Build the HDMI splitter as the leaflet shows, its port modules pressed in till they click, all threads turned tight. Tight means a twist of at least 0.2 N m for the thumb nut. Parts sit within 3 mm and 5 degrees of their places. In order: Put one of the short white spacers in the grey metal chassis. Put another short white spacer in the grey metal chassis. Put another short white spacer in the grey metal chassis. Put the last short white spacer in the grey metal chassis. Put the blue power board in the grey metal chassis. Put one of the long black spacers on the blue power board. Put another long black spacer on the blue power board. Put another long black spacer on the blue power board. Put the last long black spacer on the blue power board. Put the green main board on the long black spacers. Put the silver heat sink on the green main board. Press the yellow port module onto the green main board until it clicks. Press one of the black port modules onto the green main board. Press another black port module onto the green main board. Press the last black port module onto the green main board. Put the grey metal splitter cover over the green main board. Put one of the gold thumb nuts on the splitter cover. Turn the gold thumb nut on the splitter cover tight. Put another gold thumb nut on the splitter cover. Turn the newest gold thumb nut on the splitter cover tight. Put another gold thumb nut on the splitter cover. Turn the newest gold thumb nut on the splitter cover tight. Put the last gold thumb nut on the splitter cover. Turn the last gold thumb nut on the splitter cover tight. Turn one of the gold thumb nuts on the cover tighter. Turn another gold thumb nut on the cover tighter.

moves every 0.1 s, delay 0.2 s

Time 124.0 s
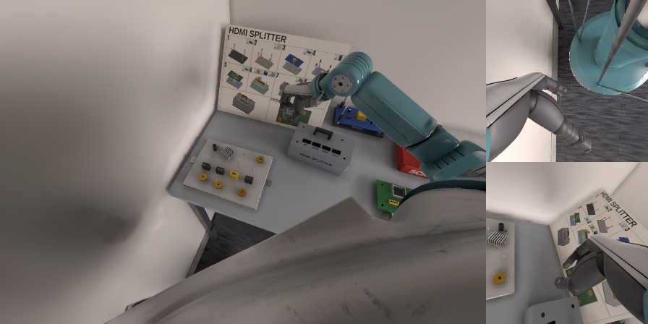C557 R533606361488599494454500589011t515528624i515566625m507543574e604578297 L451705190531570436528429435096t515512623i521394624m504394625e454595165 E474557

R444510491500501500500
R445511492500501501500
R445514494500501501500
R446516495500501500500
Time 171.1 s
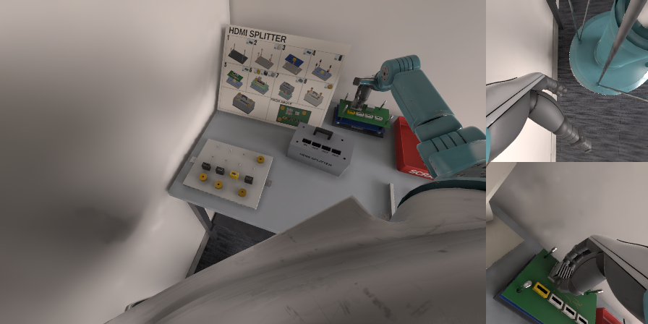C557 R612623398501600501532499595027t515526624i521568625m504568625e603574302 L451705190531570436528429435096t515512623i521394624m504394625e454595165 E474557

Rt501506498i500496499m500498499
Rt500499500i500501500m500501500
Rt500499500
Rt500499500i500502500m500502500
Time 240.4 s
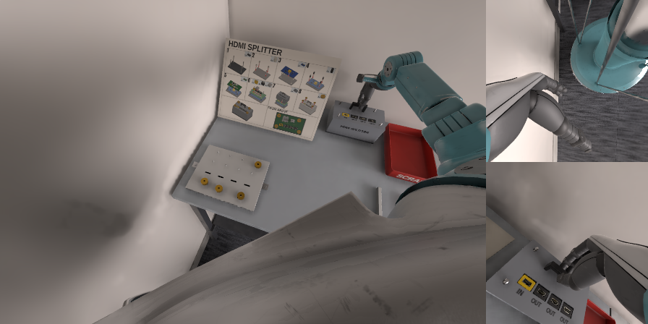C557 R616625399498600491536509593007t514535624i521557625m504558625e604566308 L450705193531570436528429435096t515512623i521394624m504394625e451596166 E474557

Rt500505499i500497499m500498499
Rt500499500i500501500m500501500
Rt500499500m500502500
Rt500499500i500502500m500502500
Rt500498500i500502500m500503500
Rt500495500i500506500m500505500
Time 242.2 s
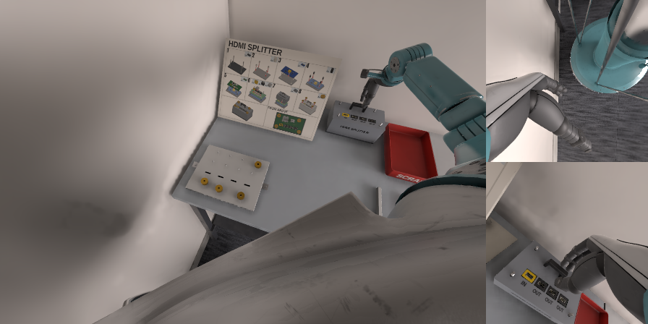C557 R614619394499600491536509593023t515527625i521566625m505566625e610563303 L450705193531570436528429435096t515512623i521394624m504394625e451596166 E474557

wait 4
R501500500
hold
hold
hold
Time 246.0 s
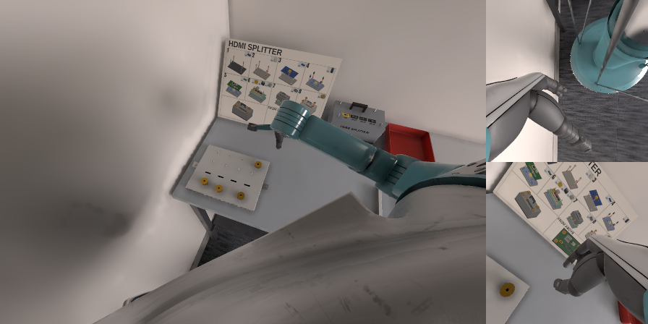C557 R531625351500600499534501594018t515523624i515570625m506543574e587590297 L450705193531570436528429435096t515512623i521394624m504394625e451596166 E474557

R481515490
R489508494
R496504498
hold
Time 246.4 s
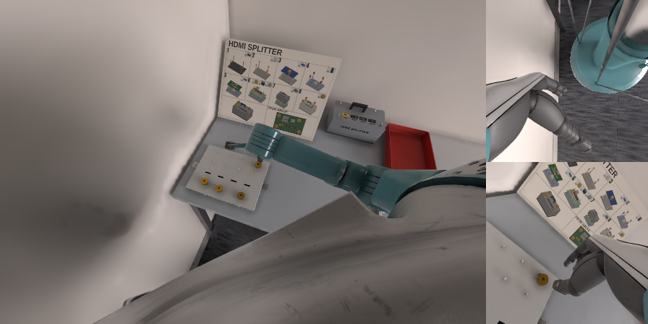C557 R519633345501600500534500594020t515522625i515572625m506543575e578596295 L450705193531570436528429435096t515512623i521394624m504394625e451596166 E474557

hold
hold
R499508499501500501500
R497518499
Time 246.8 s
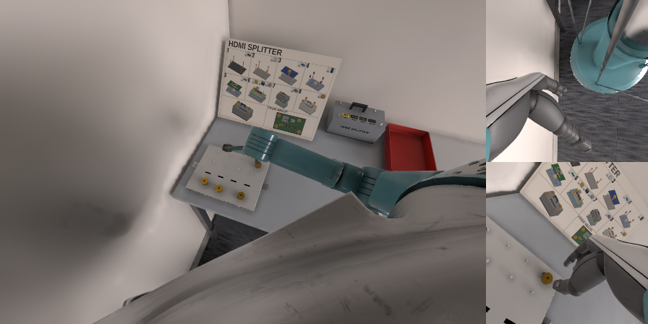C557 R517634345500600499534500594020t515522625i515572625m506543575e577596295 L450705193531570436528429435096t515512623i521394624m504394625e451596166 E474557

R497525499
R499526499
R500523499
R500516499
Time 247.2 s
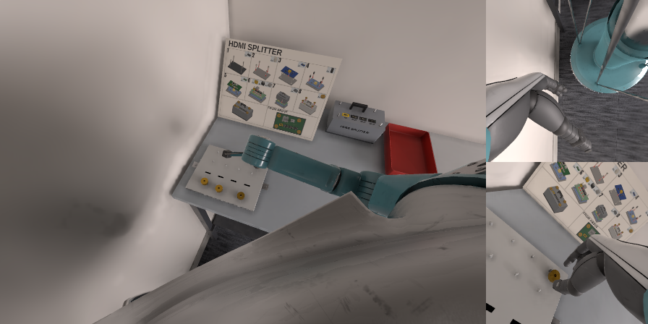C557 R517642344500600500534500594020t515522625i515572625m506543575e576597293 L450705193531570436528429435096t515512623i521394624m504394625e451596166 E474557

R500508500
R500503500
hold
R500500500500499500500
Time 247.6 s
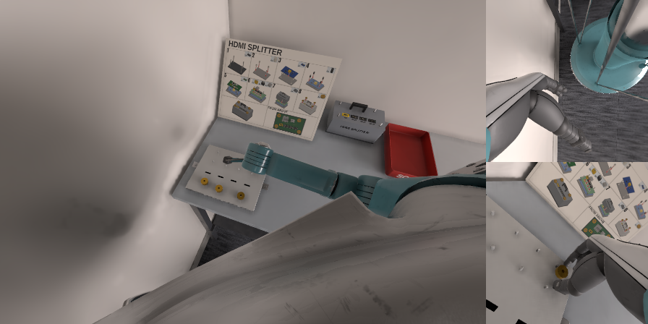C557 R516648344500600500534500594020t515522625i515572625m506543575e576598291 L450705193531570436528429435096t515512623i521394624m504394625e451596166 E474557

Rt500499500
hold
Rt500504500i500498501
Rt500506500i500496501
Ri500495500
Rt500505500i501493500
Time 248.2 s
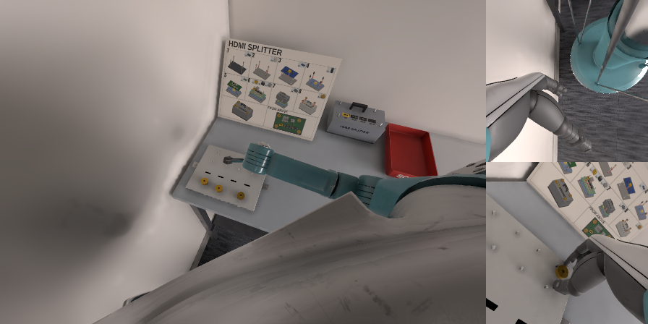C557 R516648344500600500533500594020t515522625i515572625m506543575e576598291 L450705193531570436528429435096t515512623i521394624m504394625e451596166 E474557

R500501500t500505500i501493500
Ri501494500
Rt500502499i500496499m500500499
Rt500506498i500492497m500500498
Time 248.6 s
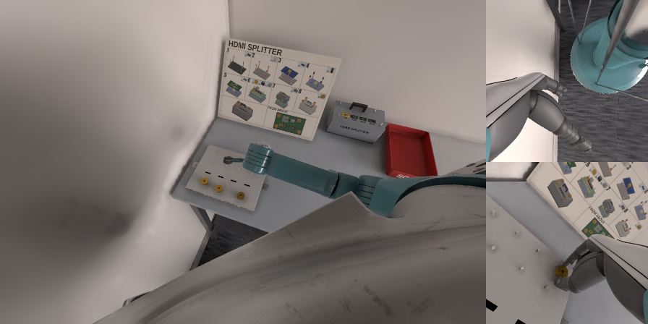C557 R516648344500600500533500594012t515528625i515567626m506543575e576598291 L450705193531570436528429435096t515512623i521394624m504394625e451596166 E474557

Rt501510497i501489496m500500497
Rt501511497m500500497
R500499500t501512497i502490497m500500497
R500490500t500507498i501493498m500500497
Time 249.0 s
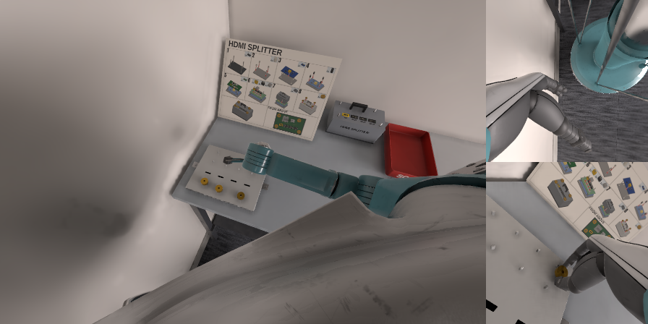C557 R516648344500600501533500594010t515529624i515564625m507543573e576598291 L450705193531570436528429435096t515512623i521394624m504394625e451596166 E474557

R502479500t500505499i501496499m500500497e504495506
R513470500m500500497e515491507
R526466501m500500497e526488506
R538468507i500494499m500501498e534483504
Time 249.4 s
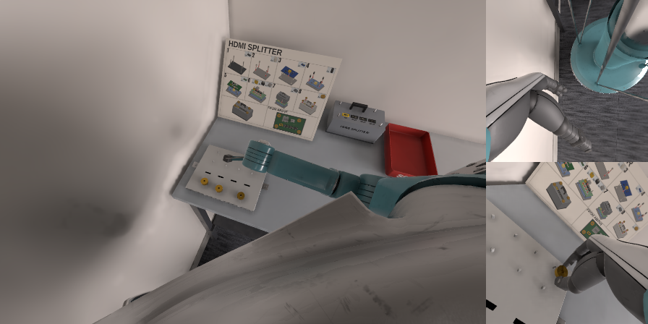C557 R517644344500600500533500594010t515529624i515564625m507543569e577598292 L450705193531570436528429435096t515512623i521394624m504394625e451596166 E474557

R544473515t500507499e538478504
R547479521t501508498i501492498m500501498e539475503
R547484525t501509498i502491498e537473502
R547487528t501510497i502490497m500500498e534471501
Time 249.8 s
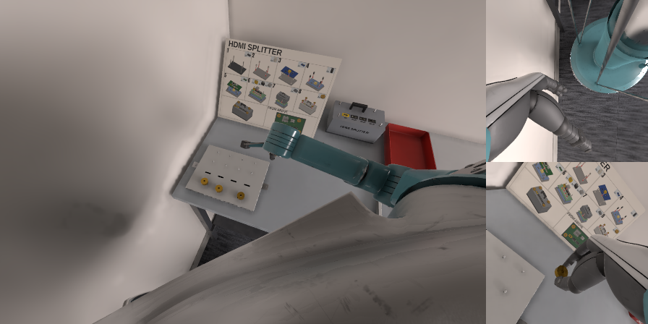C557 R529632346499600500533500594010t515529624i515565625m507544566e590591294 L450705193531570436528429435096t515512623i521394624m504394625e451596166 E474557

R547489529t500509498i501491498m500500498e531470501
R547491529t500505499i500494499e528471500
R547492531i500495499m500500501e523472501
R546493532e518474501
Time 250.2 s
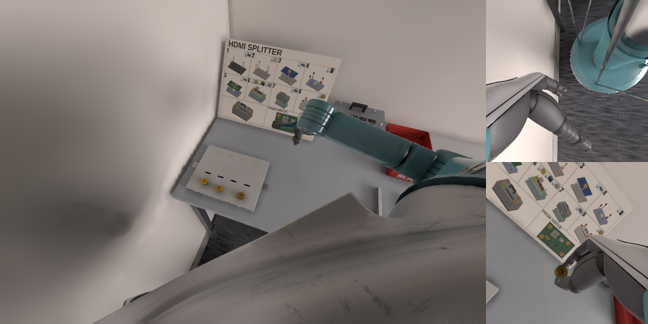C557 R548625357499600500533500594010t515530624i516565625m507545564e605579294 L450705193531570436528429435096t515512623i521394624m504394625e451596166 E474557

R545494533m500500503e514477502
R544496534t501506498i501493498e509481504
R544497535i501494498
R544497536t501507498i501493498
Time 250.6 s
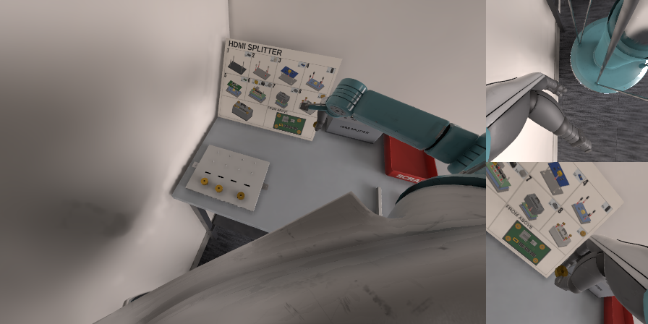C557 R570622372499600500533500594010t515529624i515565626m507544565e613568295 L450705193531570436528429435096t515512623i521394624m504394625e451596166 E474557

R543498536t500508498i501492498m500500499
R541498538501501499500t500509498i501491498m500500498
R538500539t501510498i502490498m500500497
R530502538t501511497i502489497
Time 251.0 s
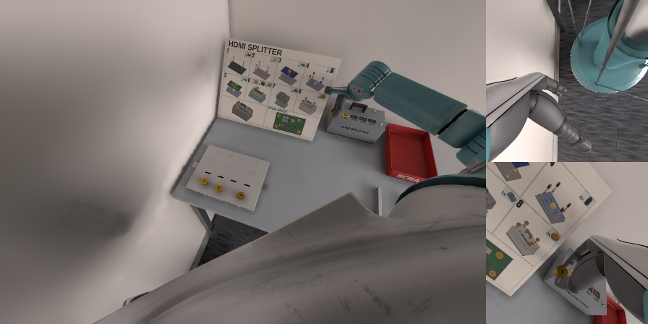C557 R589621387499600500533500594010t516529624i515565625m507545566e613564298 L450705193531570436528429435096t515512623i521394624m504394625e451596166 E474557

R522503535
R511505525
R503506515
R499505507
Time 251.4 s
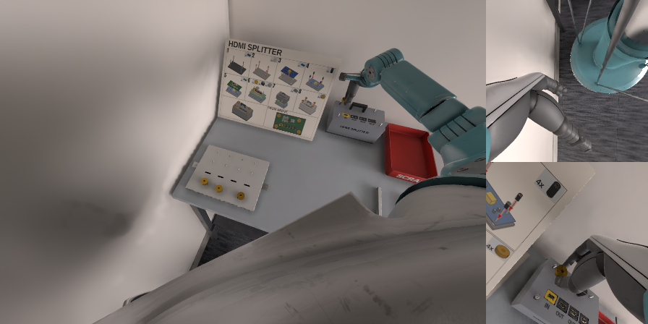C557 R602621403500600500534500594009t515530624i515564625m507545563e604566307 L450705193531570436528429435096t515512623i521394624m504394625e451596166 E474557

Rt501507498i501493498
Rt500504499i500496499
Rm500500502
hold
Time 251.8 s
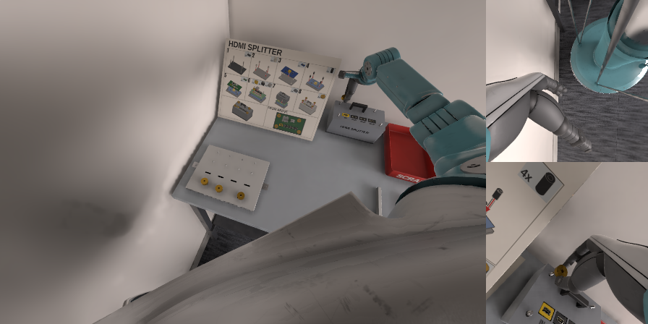C557 R603623407500600500534500594009t515530624i515564625m507545563e600567311 L450705193531570436528429435096t515512623i521394624m504394625e451596166 E474557

R499502500t501505499m500500503
R498504501501500501500
R497506501
R497505501
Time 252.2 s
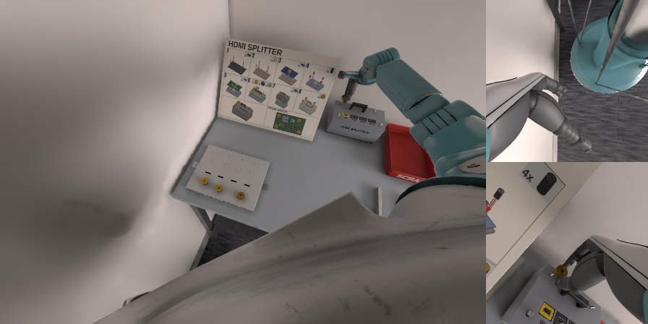C557 R603623407500600501534499594010t515529624i515565625m507544565e600567311 L450705193531570436528429435096t515512623i521394624m504394625e451596166 E474557

R497505501501500500500
R498504500
R499504500
R500502500
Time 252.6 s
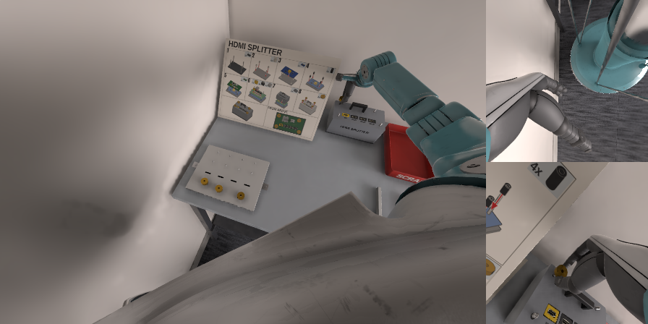C557 R602625407499600502534498594010t516529624i515565625m507544566e599568311 L450705193531570436528429435096t515512623i521394624m504394625e451596166 E474557

R500503500
R500504500
R500506500
R500505500
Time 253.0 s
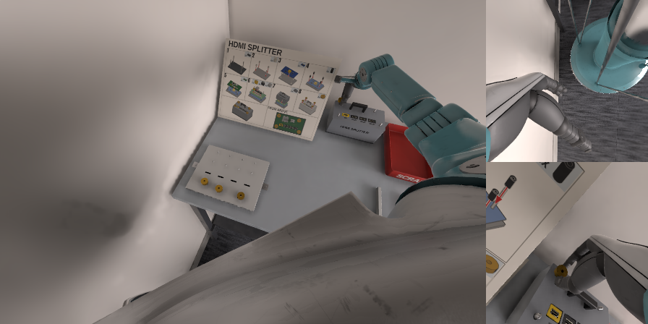C557 R602627407499600502534498594010t516529624i515565625m507544566e598568311 L450705193531570436528429435096t515512623i521394624m504394625e451596166 E474557

R500503500
hold
Rt500506499i501494499
Ri501493498m499500499
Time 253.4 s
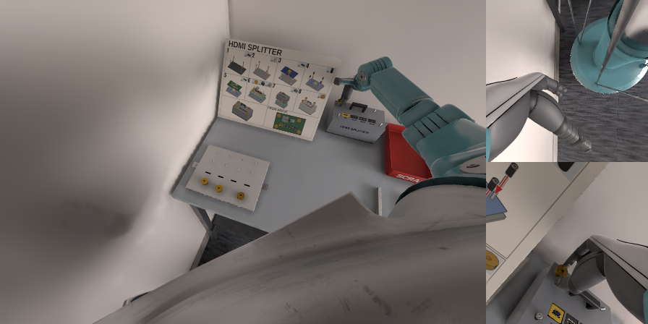C557 R602628407499600503534498594010t516529624i515565625m507544566e598569311 L450705193531570436528429435096t515512623i521394624m504394625e451596167 E474557

Rt500505499i501494499m500500499
Rt500501500i500499500m500500499
Rt500499500i500501500m500500501
Rt500498500i500502500m500500501
Rt500498500i500502500
Rt500497500i500503500
hold
R500500500i500502500m500500502
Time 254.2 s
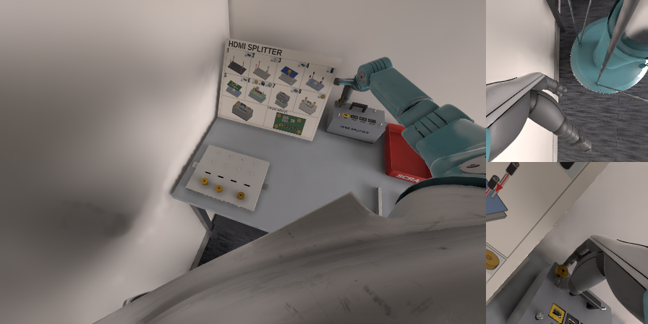C557 R602629407499600502534498594013t515528624i515567626m507544566e597569311 L450705193531570436528429435096t515512623i521394624m504394625e451596166 E474557

Rt500499500m500501503
Rt500499500m500501504
R501500500m500500502
R506498498m499500502
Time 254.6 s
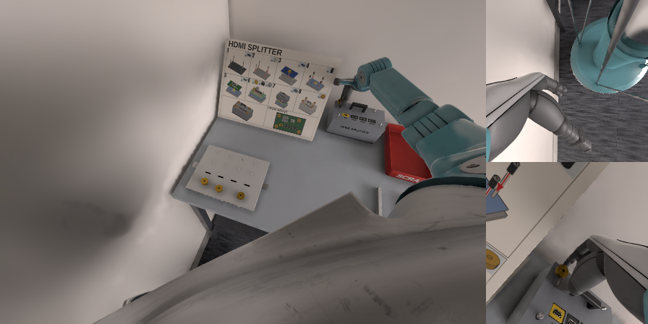C557 R602629407499600502534498594016t515525624i515569626m507544567e597569311 L450705193531570436528429435096t515512623i521394624m504394625e451596166 E474557

R510497498m499500502
R510498502
R506500506m500500502
R497500507
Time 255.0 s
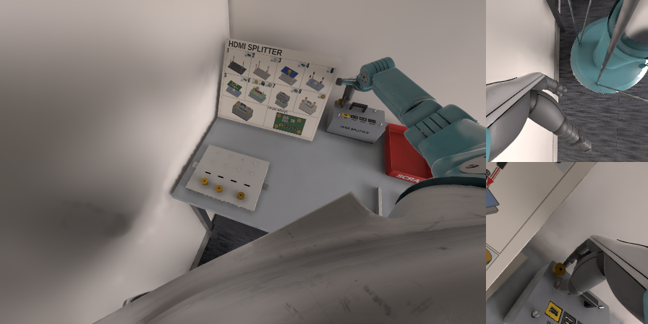C557 R604628407499600502534498594017t515525624i515570626m506545571e599569311 L450705193531570436528429435096t515512623i521394624m504394625e451596166 E474557

R490500505
R487500506m500499501
R486500508t502501500
R489500511t503503500m500499501
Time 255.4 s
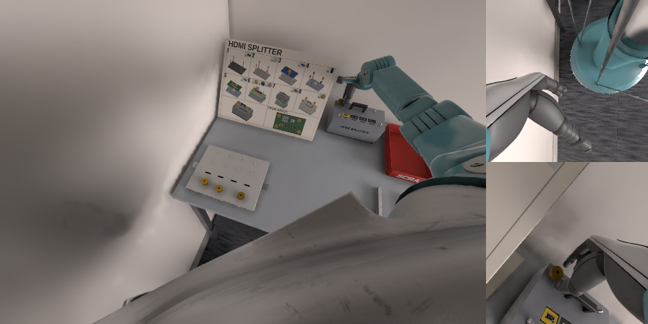C557 R604628409499600502534498594019t513523624i515570626m506545572e596568313 L450705193531570436528429435096t515512623i521394624m504394625e451596166 E474557

R491500509m500500501
R491500493t504507499m500500501
R492500478500500500500t502508499
R500500479t500503500
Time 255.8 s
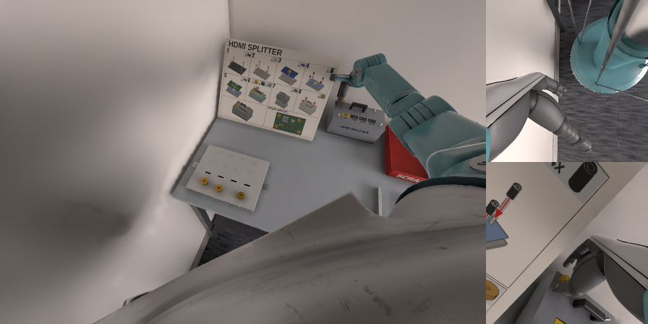C557 R599628412499600502534498594022t514519625i515570626m506544573e591568316 L450705193531570436528429435096t515512623i521394624m504394625e451596167 E474557

R509499489t499499500
R513501494
R515501491i499496499
R513501488i499494499
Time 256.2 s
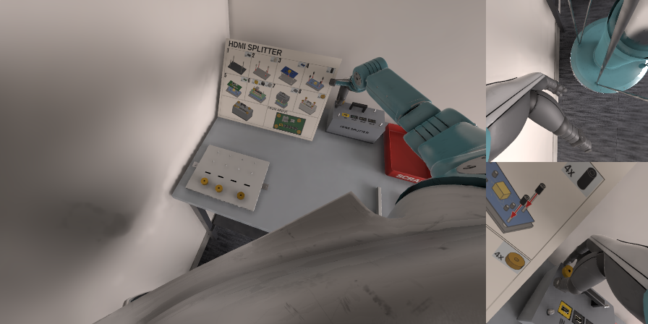C557 R598628406499600503533498594017t516526624i516573626m506544574e599570309 L450705193531570436528429435096t515512623i521394624m504394625e451596166 E474557

R510501491i500491498
R509501508i501490498
R508500523i501493498
R499500520i500499500
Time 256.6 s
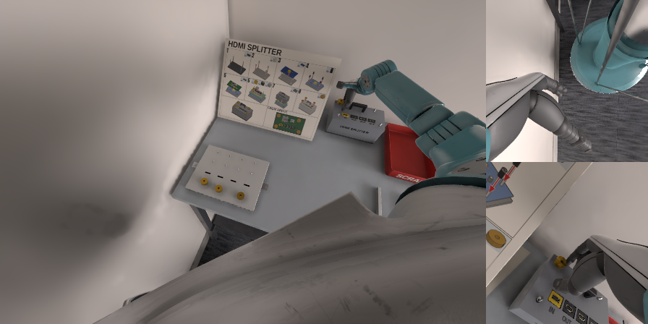C557 R603628402499600502534498594018t516524624i514572626m506544574e603569306 L450705193531570436528429435096t515512623i521394624m504394625e451596167 E474557

R491500510i500502501
R488500505i500503501
R487500508
R488501511t503503500
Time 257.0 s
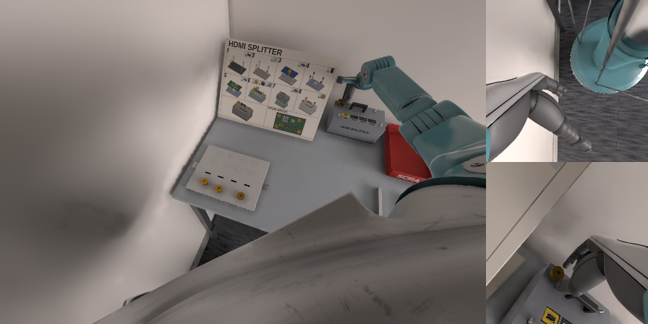C557 R603628409499600502534499594017t513523624i515567625m506544574e596568313 L450705193531570436528429435096t515512623i521394624m504394625e451596166 E474557

R490500509t504505500
R491499493t504507499
R493500478t502507499
R500500479t500502500
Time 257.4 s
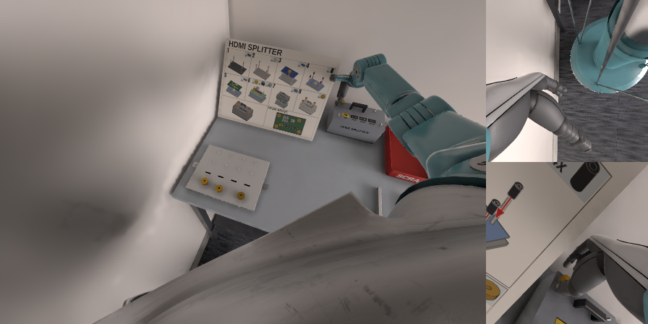C557 R599629412499600502534499594021t515520625i515569625m506544574e591568316 L450705193531570436528429435096t515512623i521394624m504394625e451596166 E474557

R508500489t499499500
R513501494e512494494
R515501491e513494493
R513501488t499499500i499494499
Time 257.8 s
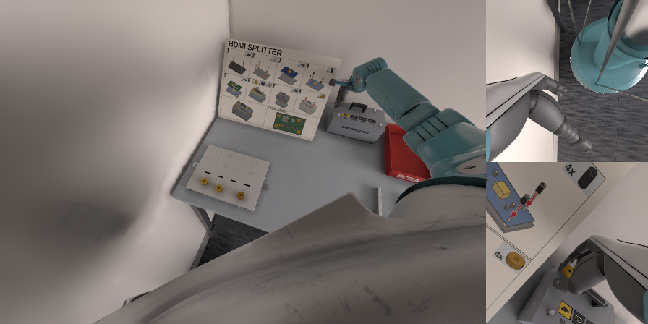C557 R598628406499600503533498594017t516526624i516573626m506544574e599570309 L450705193531570436528429435096t515512623i521394624m504394625e451596166 E474557

R509501491i499491499
R509500508i500490499
R508500523i501492499
R500500520i501498500
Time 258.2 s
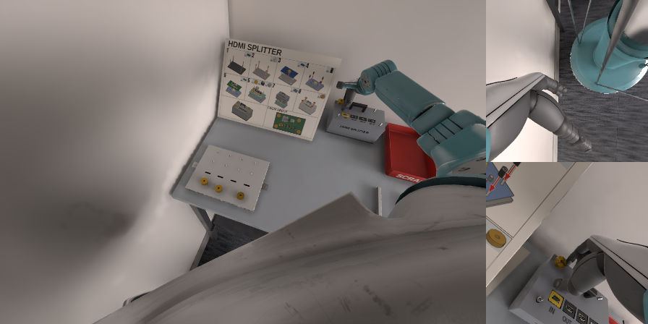C557 R603629402499600502534498594019t515524624i514573626m506544574e603568307 L450705193531570436528429435096t515512623i521394624m504394625e451596166 E474557

R491500510i500502500
R488500505
R486500508t502501500i500503500
R488500511t504503500
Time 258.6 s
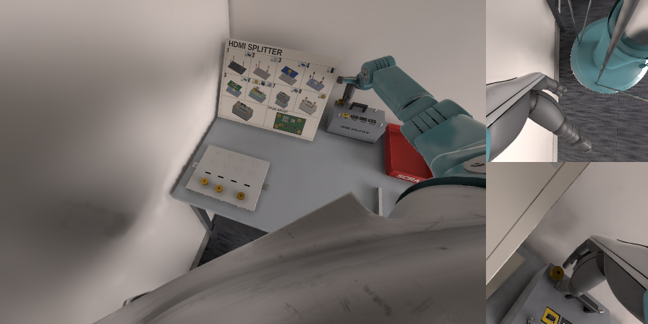C557 R604628409499600502534499594017t513523624i515567625m506544574e596568313 L450705193531570436528429435096t515512623i521394624m504394625e451596166 E474557

R490500509
R491500493t504507499
R492500478t502507499
R501500479t500502500
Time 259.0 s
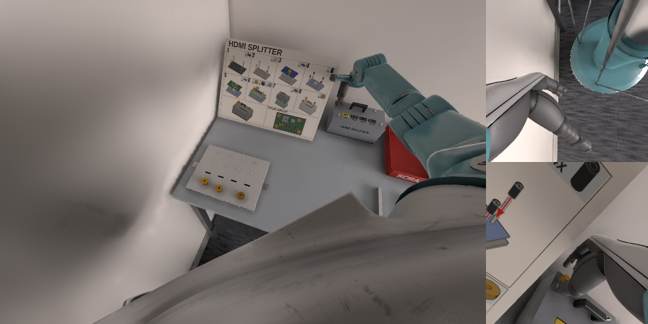C557 R599628412499600502534498594021t515520625i515569625m506544574e592568316 L450705193531570436528429435096t515512623i521394624m504394625e451596166 E474557

R509500489t499499500
R513501494i499498500
R515501491i499496500
R513501488t499499500i499494499
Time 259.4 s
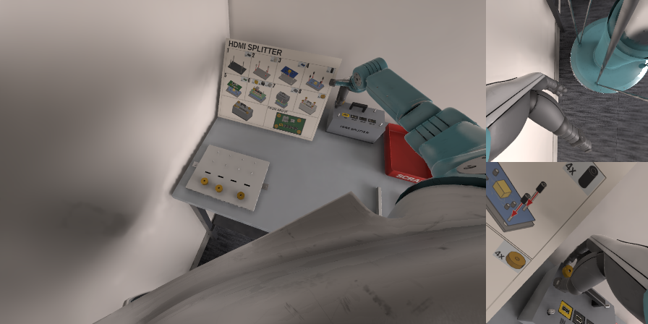C557 R598628406499600503533498594017t516526624i516573626m506544574e599569309 L450705193531570436528429435096t515512623i521394624m504394625e451596166 E474557

R510501491i500491499
R509501508i500490499
R508500523i501492499
R499500520i500499500
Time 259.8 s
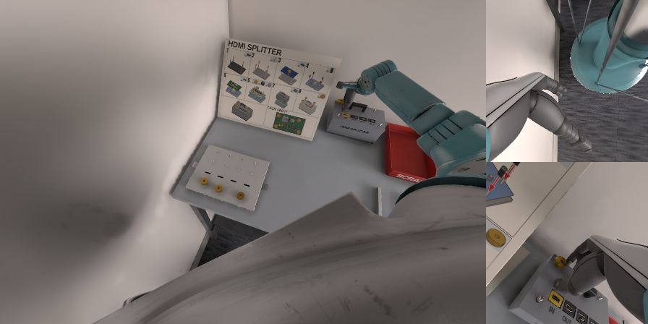C557 R603629402499600502534498594018t515524624i514572626m506544574e603568307 L450705193531570436528429435096t515512623i521394624m504394625e451596166 E474557

R491499510i500502500
R488500505i500503500
R487500508
R488500512t504503500
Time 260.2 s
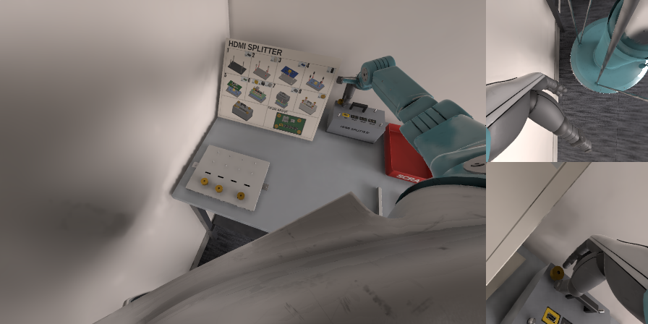C557 R604629408499600502534499594016t514524624i515566625m506544574e596568313 L450705192531570436528429435096t515512623i521394624m504394625e451596166 E474557

R490500509
R491500493t504508500
R492501478t502507500
R500500479t500502500
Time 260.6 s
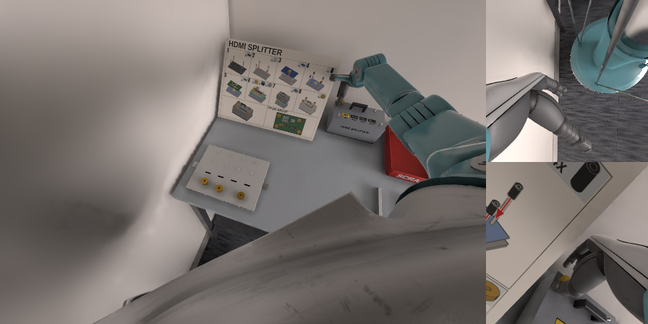C557 R599629412499600502534499594022t514519625i515569625m506544574e591568317 L450705193531570436528429435096t515512623i521394624m504394625e451596166 E474557

R508500489t499499500
R514501494
R516501491i499497500
R514501487t499499500i499495500
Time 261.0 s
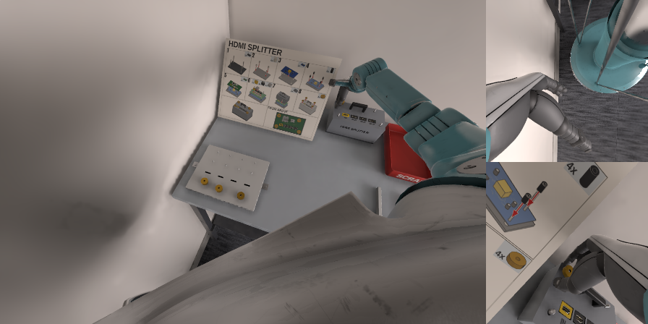C557 R598629406499600503533498594017t516526625i516572626m506544574e599570309 L450705193531570436528429435096t515512623i521394624m504394625e451596166 E474557

R509501490i499492499
R506500503i500490499
R505500514i501493499
R503501512i501498500
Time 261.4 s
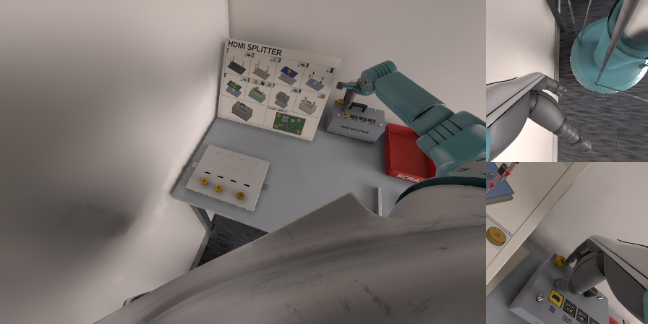C557 R603629402499600502534498594019t516525625i514574626m506544574e603569306 L450705193531570436528429435096t515512623i521394624m504394625e451596166 E474557

R501500505i500502500
hold
hold
R504499505i500501500
